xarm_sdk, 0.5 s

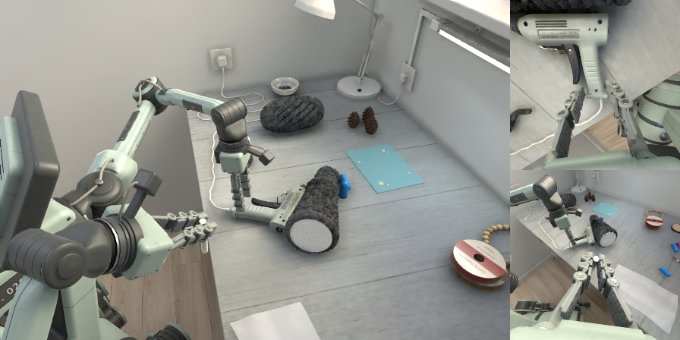R 393 189 286, 4 82 -57, 95 -20 -23, 9. L 277 458 67, 7 2 -100, 32 -95 1, 43. Camera 687 -90 718, -43 64 -64, 84 53 -4
right.set_servo_cartesian([392.6, 189.1, 285.5, -158.5, -52.0, 60.7])
right.set_gripper_position(67)
left.set_servo_cartesian([276.8, 457.9, 66.9, 179.6, -3.8, 19.0])
left.set_gripper_position(315)

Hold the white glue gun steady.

right.set_servo_cartesian([392.4, 189.1, 285.6, -158.5, -52.0, 60.6])
right.set_gripper_position(0)
left.set_servo_cartesian([279.7, 458.7, 31.4, 179.6, -3.9, 19.0])
